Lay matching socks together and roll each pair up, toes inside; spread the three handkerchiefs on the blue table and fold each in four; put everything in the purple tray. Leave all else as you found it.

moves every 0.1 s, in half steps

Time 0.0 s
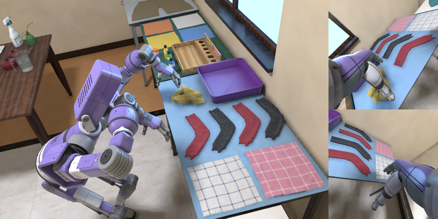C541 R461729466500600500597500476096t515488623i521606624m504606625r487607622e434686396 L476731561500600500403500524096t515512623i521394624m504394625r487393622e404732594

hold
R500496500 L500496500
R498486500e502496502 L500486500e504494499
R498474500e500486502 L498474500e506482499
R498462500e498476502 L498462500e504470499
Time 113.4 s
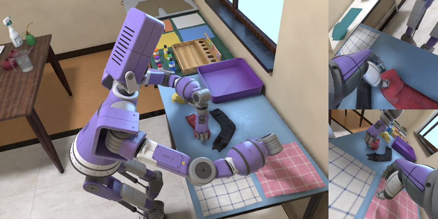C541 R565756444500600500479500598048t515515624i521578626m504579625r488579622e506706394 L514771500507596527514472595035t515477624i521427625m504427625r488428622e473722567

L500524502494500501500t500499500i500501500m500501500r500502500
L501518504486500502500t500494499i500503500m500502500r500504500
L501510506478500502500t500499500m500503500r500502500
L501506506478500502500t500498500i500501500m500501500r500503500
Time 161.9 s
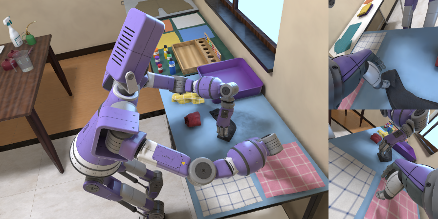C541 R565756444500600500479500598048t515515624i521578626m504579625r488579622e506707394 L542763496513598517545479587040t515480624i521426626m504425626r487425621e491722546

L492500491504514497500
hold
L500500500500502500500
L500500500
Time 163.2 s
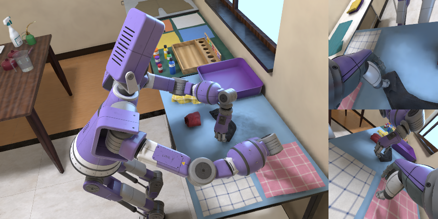C541 R565756444500600500480500598048t515515624i521578626m504579625r488579622e506707394 L541767493517596523548471583035t515478624i521428625m504428625r487428621e490724544

L500530500498500500500t500499500i500501500m500501500r500502500
L500528502494500503500t500498500i500502500m500501500
L503522504492500503500t500494499i500504499m500503499r500503500
L505516505485500507500t500501500i499500500m499500500r500503500
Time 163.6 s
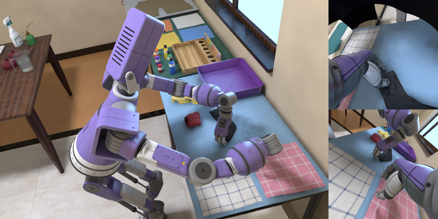C541 R565756444500600500480500598048t515515624i521578626m504579625r488579622e506707394 L541774493516596521548474584029t515475624i521431625m504429625r487430621e489726544

L503508506480500512500t500496500i500502500m500501500r500505500
L501504504484500511500t500501501i500500501m500501501r500501500
L500502502489500508500t500498500i500501500m501500500r500503500
L500502500494500503500t500502500m500502500r500498500
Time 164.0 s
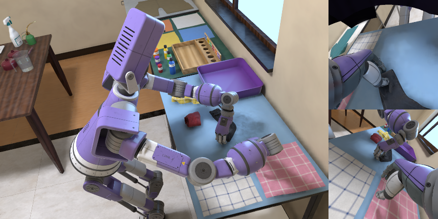C541 R565756444500600500480500598048t515515624i521578626m504579625r488579622e506707394 L541775494509599510550487586027t515473624i521432626m504431625r487433621e489726544

hold
Lt500502500
hold
L500500502t500499500i500501500m500502500r500501500
L503500504502500500500t500496500i500502500m500501500r500506500
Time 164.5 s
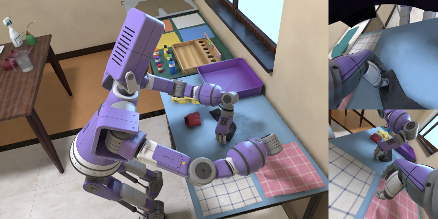C541 R565756444500600500480500598048t515515624i521578626m504579625r488579622e506707394 L541775494509599509550488586026t515474624i521433625m504433625r487432621e489726544

L503500504t500498500i500501500m500502500r500501500
L503502504504500499500t500499500m500501500r500505500
L503502504504500497500t500495499i500503500m500502500r500504500
L503500504504500497500t500500501i500501500m500501500r500502500
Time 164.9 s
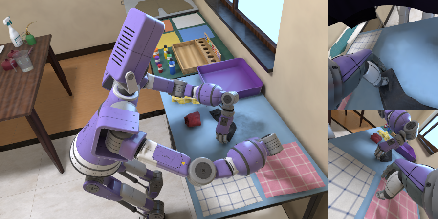C541 R565756444500600500480500598048t515515624i521578626m504579625r488579622e506707394 L542775495511599511550485586020t515470624i521435625m504435625r487438621e489726544

L503500504t500497500i500502500r500502500
L503500504t500493498i500504499m500503499r500502500
L503500504498500502500t501489497i500506499m500504499r500503500
L503500504496500503500
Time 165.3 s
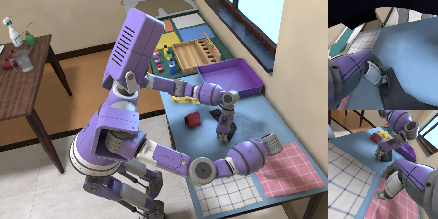C541 R565756444500600500479500598048t515515624i521578626m504579625r488579622e506707394 L542775495510599512550485586012t515464623i521439625m504437625r487439621e489725544

L503500504r500502500
L501500504496500501500t500496499i500503499m500502500r500502500
L501500504m500502500r500502500
L503500504496500503500i500503499m500502500
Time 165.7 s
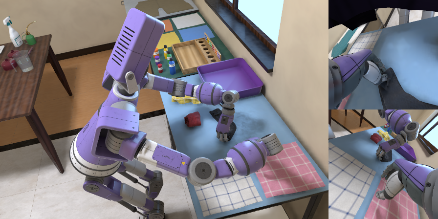C541 R565756444500600500479500598048t515515624i521578626m504579625r488579622e506707394 L542775496509599509550488586005t516460622i521441624m504439624r487442621e489725544

L503498504t500497499m500502499r500501500
Li500503499r500501500
Lt500497499
Lr500501500
Lm500501500
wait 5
L500498502498500500500
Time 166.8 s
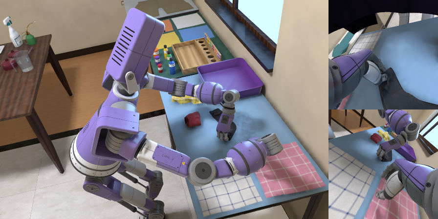C541 R565756444500600500480500598048t515515624i521578626m504579625r488579622e506707394 L542775496508599508550489586004t516460622i521441624m504440624r487443621e489725544

L503492504494500503500
L503486506493500505500
L505480507491500506500
L508478509489500506500
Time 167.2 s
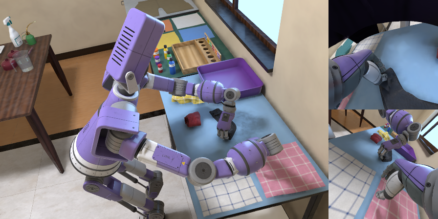C541 R565756444500600500480500598048t515515624i521578626m504579625r488579622e506707394 L543772497506600503550494586004t516460622i521441624m504441624r487443621e490724544

L508478513487498506500t500497499m500501500
L509480515481496509500
L509480517478494512500
L511482518478494512500
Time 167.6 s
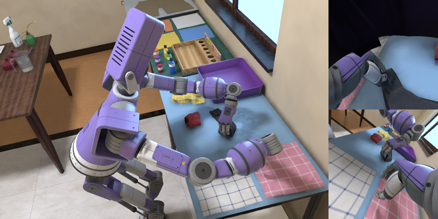C541 R565756444500600500480500598048t515515624i521578626m504579625r488579622e506707394 L544768500499600491548509587004t516460622i521441624m504441624r487443621e491723545

L514486520478492512500i500503499
L514492522478490512500t500497499
L512498524479488510500
L513500526479486510500
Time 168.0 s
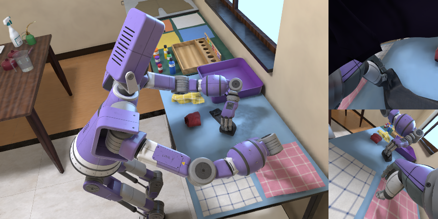C541 R565756444500600500480500598048t515515624i521578626m504579625r488579622e506707394 L547766503493596475541526588003t516460622i521442624m504441624r487443621e493721544

L515502526479484510500
L514504524481484507500
L512506522483484505500
L510510521487484504500
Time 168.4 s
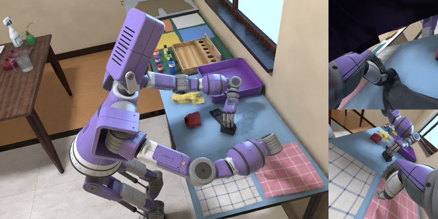C541 R565756444500600500480500598048t515515624i521578626m504579625r488579622e506707394 L549766508491591460529540587003t515459622i521442624m504441624r487443621e494720544

L509514519489484504500
L507518517491484504500
L507520515490486502500
L504518511492490501500
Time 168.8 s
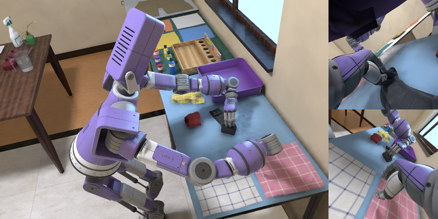C541 R565756444500600500480500598048t515515624i521578626m504579625r488579622e506707394 L551769511494588452518548586003t515459622i521442624m504441624r487443621e494719543

L503512506494494501500
hold
L500502502
hold
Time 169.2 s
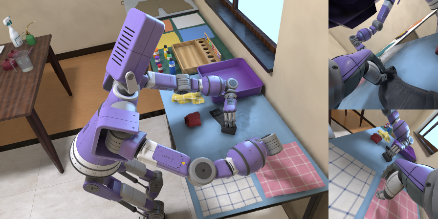C541 R565756444500600500480500598048t515515624i521578626m504579625r488579622e506707394 L551771512495586450515551585003t515459622i521442624m504441624r487443621e495718542

hold
hold
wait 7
L500502500502496500500
L500504502504492499500
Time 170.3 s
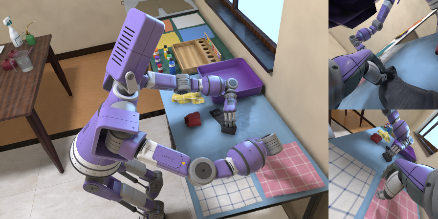C541 R565756444500600500479500598048t515515624i521578626m504579625r488579622e506707394 L552771512495587450515550585003t515459622i521442624m504441624r487443621e494719543

L499506504504490499500
L499504504502490500500
L499504504502490500500
L499504504504490499500
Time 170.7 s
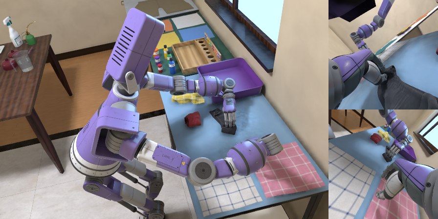C541 R565756444500600500480500598048t515515624i521578626m504579625r488579622e506707394 L551772513499588452509548587003t515459622i521442624m504441624r487443621e489724547

L498502502504492499500
L498500500504498499500
L500500500506500501500
L500500500510500500500m500501500e494496513
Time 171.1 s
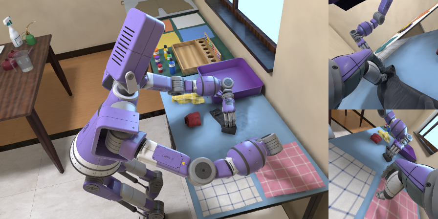C541 R565756444500600500480500598048t515515624i521578626m504579625r488579622e506707394 L551772513500589455506545589003t515459622i521442624m504441624r487443621e486725549

L500500500512500500500t501499500i500501500r500499500
L500498502514500498500t500506502i500497501m500497500r500495500
L500498502514500498500t500510503i500494502m500495501r500492500
L500500500514500500500t500510502
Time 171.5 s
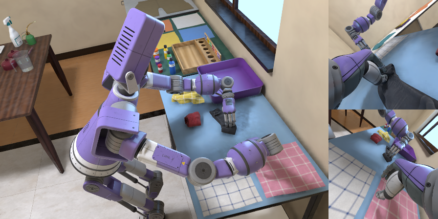C541 R565756444500600500480500598048t515515624i521578626m504579625r488579622e506707394 L551772514501593464507536593010t515464623i521439625m504438625r487439621e485725551

L500500500512500500500t500510501i500493501m500494501r500493500
L500498502512500498500t500503500i500498500m500499500r500498500
L501498504514500498500t500505500i500496500m500496500r500496500
L500498502514500500500t500502500i500499500m500499500r500499500
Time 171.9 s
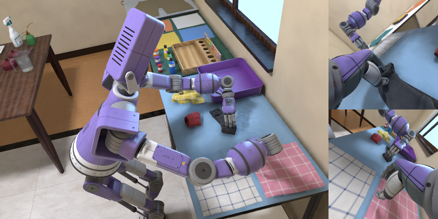C541 R565756444500600500479500598048t515515624i521578626m504579625r488579622e506707394 L551772515502596473507527596023t515472624i521434626m504434626r487434621e484725553

L500498502514500500500t500505500i500496500m500496500r500496500
L500498502512500500500t500502500i500498500m500499500r500498500
L500498502512500500500t500504500i500496500m500496500r500496500
L500498502514500498500t500502500i500498500m500498500r500498500
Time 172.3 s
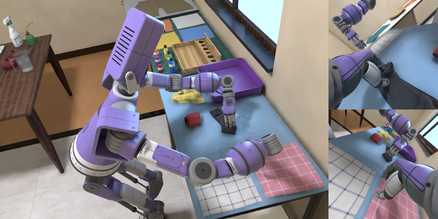C541 R565756444500600500480500598048t515515624i521578626m504579625r488579622e506707394 L551772515502598482507517598030t515476624i521431626m504431626r487430621e484724554

L500498502514500498500t500504500i500496500m500496500r500496500
L498498502512500500500t500502500i500498500m500498500r500498500
L500494500510500500500t500504500i500496500m500496500r500496500
L500490498510500500500t500502500i500498500m500498500r500498500
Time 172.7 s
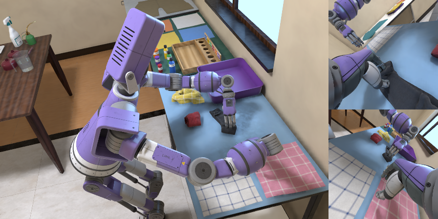C541 R565756444500600500480500598048t515515624i521578626m504579625r488579622e506707394 L551771516503600491507508599037t515479624i521427626m504427626r487426621e484723555

L500476498t500504500i500496500m500496500r500496500
L500464498504500499500t500502500i500498500m500498500r500498500
L499464496504500499500t500503500i500497499m500498499r500498500
L501474492508500499500r500499500
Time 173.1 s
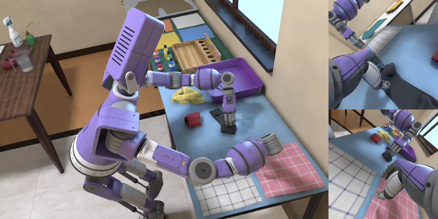C541 R565756444500600500479500598048t515515624i521578626m504579625r488579622e506707394 L551765516503600496507504600044t515482624i521424626m504424625r487423621e484721556

L500484486510500500500i500499500m500499500
L498488480512500500500
L498492476512500500500
L498494476512500498500
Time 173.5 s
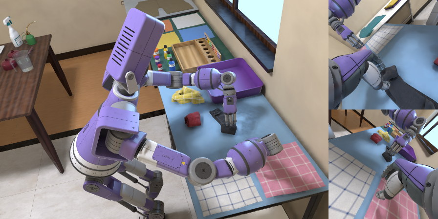C541 R565756444500600500480500598048t515515624i521578626m504579625r488579622e506707394 L551762512503600504507496600046t514483624i521423625m504423625r487423621e486720556

L499498482510500498500
L500500488
L499500494
hold
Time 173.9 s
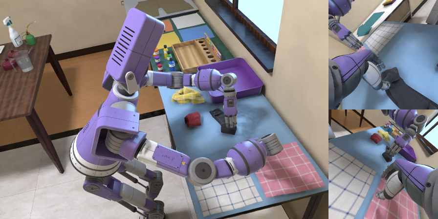C541 R565756444500600500479500598048t515515624i521578626m504579625r488579622e506707394 L551762510504600508507491599046t514483624i521423625m504423625r487423621e487720555

hold
L500500500
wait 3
L499502494504504499500
L498504488506506499500t501499500r500501500
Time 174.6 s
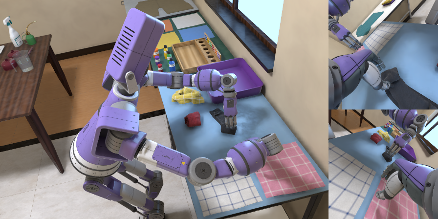C541 R565756444500600500480500598048t515515624i521578626m504579625r488579622e506707394 L551762509505599510508490599046t514483624i521423625m504423625r487423621e487720554

L495508481510512498500t501495500i500503500m500502500
L493512475514516498500t500498500r500502500
L493516473518520497500t500497500r500502500
L494518477518520497500t500493499i500504499m500503499r500503500
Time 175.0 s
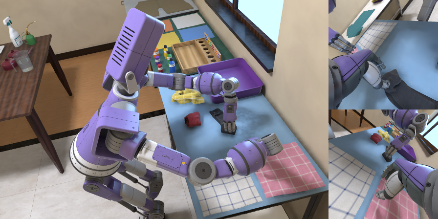C541 R565756444500600500480500598048t515515624i521578626m504579625r488579622e506707394 L550765504508598519520480596040t515480624i521426625m504425625r487425621e489720551

L495522483518520497500t500499500i500501500m500501500
L496522489516518497500t500496500i500503500m500502500r500503500
L499526494t500501500i500501500
L500528500502504500500t500498500r500502500
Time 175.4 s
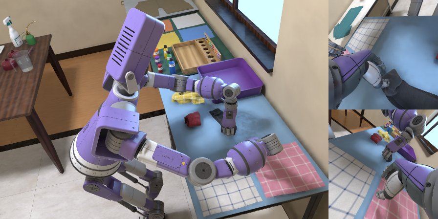C541 R565756444500600500479500598048t515515624i521578626m504579625r488579622e506707394 L549770503511596526528471591034t515477624i521429625m504427625r487428621e491720547

L500530502496500501500t500494499i500503499m500502499
L500524502494500501500t500501500i500499500m500501500r500503500
L501518504487500504500t500498500i500501500m500501500r500505500
L501510506479500508500t500501501i500500501m500501501r500501500
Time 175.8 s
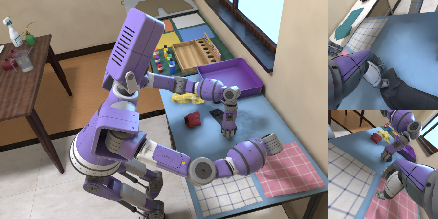C541 R565756444500600500479500598048t515515624i521578626m504579625r488579622e506707394 L549774503510597522529476593032t515475624i521429625m504428625r487431621e490722547

L503506506481500505500i500499500m501500500r500502500
L503504504487500504500t500495500i500502500m500502500r500502500
Lt500499500i500501500m500501500r500501500
Lt500496499i500503500m500502500r500502500
